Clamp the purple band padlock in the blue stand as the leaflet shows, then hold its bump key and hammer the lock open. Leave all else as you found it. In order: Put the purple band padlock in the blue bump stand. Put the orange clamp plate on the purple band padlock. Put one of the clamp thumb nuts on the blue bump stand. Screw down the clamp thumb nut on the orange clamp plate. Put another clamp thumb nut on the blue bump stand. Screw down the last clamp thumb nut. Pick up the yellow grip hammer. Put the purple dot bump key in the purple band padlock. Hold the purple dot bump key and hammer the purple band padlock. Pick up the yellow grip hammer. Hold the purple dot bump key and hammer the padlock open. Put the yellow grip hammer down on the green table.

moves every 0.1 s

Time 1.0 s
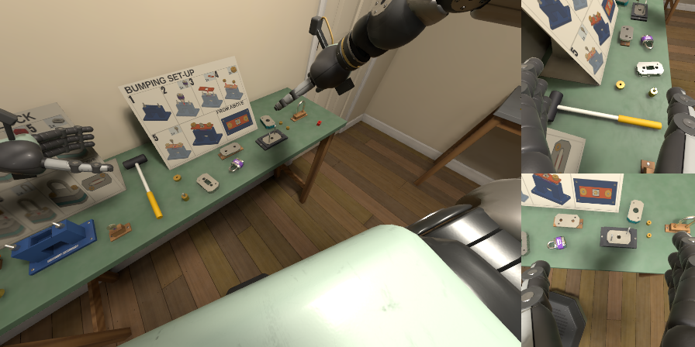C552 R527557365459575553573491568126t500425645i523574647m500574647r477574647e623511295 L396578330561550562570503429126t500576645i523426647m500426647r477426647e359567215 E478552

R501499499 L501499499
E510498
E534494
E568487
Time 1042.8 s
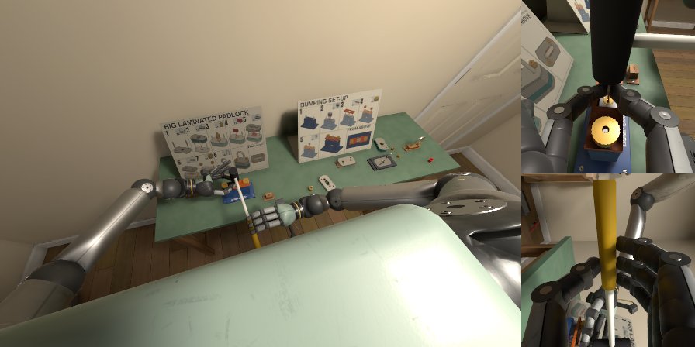C558 R495648290405500467502400494012t500485645i523515646m500514646r477514647e620593294 L472659337591531528528503404000t500510645i523409638m500494647r477410638e389611248 E484558

R500505499
hold
hold
R500504499
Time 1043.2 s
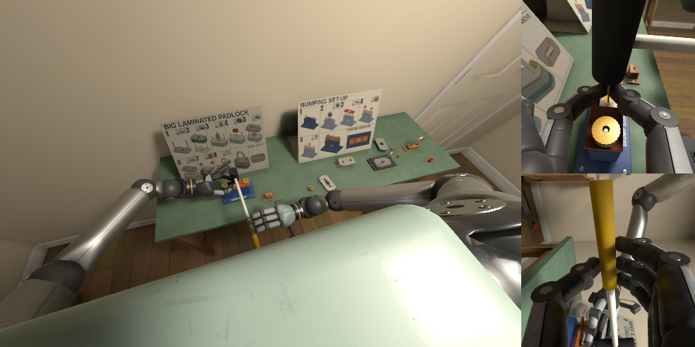C558 R495649290405500467502400494012t500485645i523515646m500514646r477514647e620593294 L472659337591531528528503404000t500510645i523409638m500494647r477410638e389611248 E484558

R500507499
R500505499m500486494r500487495
hold
hold
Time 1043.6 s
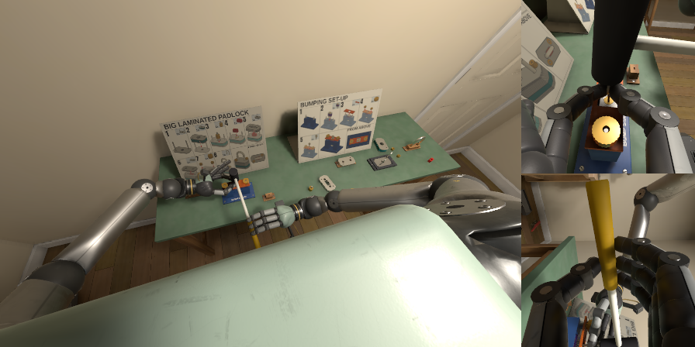C558 R495651290405500467502400493012t500485645i523514646m500514646r477515647e619595294 L472659337591531528528503404000t500510645i523409638m500494647r477410638e389611248 E484558

R499488499
R499478498
R501477497499500500500
R502480496499501501500
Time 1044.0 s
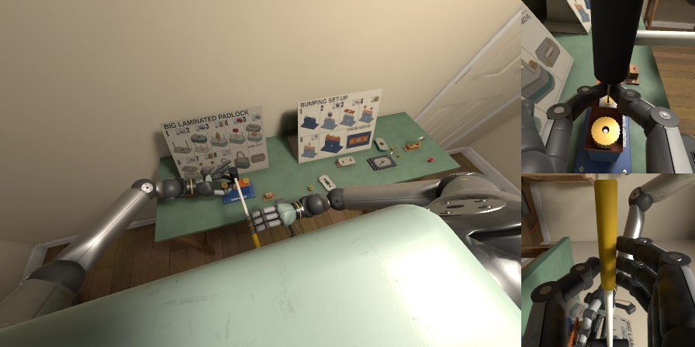C558 R495644290405500468502400495012t500484645i523515646m500514646r477513647e621591294 L472659337591531528528503404000t500510645i523409638m500494647r477410638e389611248 E484558

R502488497t500521490r500490496
R500495498501500501500
hold
hold
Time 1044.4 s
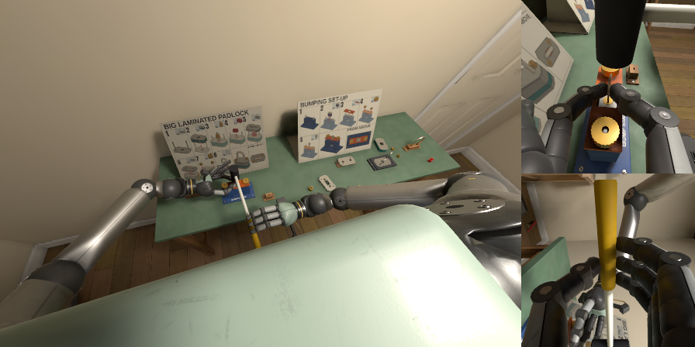C558 R495641289405499468503400495012t500484645i523515646m500514646r477513647e623590293 L472659337591531528528503404000t500510645i523409638m500494647r477410638e389611248 E484558

L500501499
L500503499
L500505499
L500504499
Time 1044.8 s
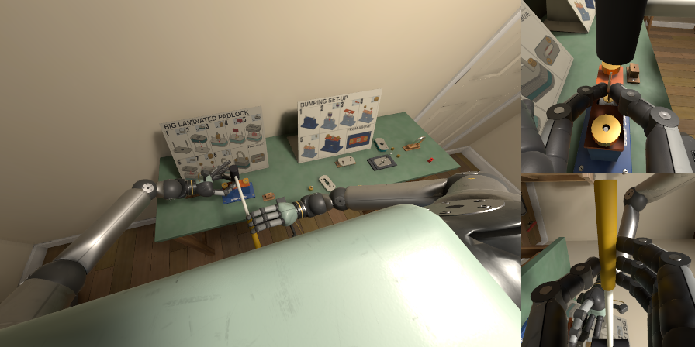C558 R495641289405499468503400495012t500484645i523515646m500514646r477513647e623590293 L472660338591531528528503404000t500510645i523409638m500494647r477410638e389611248 E484558

L500500499
L500496499
hold
hold
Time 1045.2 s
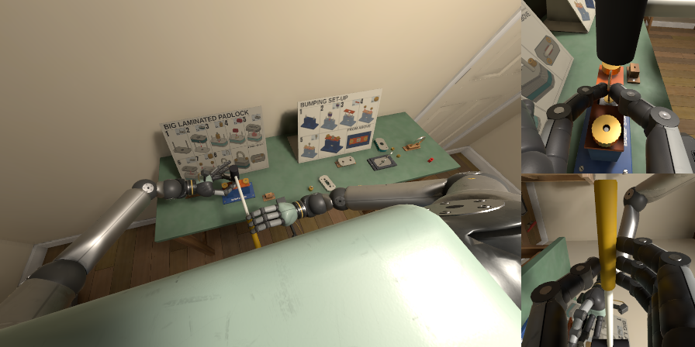C558 R495641289405499468503400495012t500484645i523515646m500514646r477513647e623590293 L472660338591531528528503404000t500510645i523409638m500494647r477410638e389611248 E484558

L500498498
hold
hold
Lt500498499r500499500
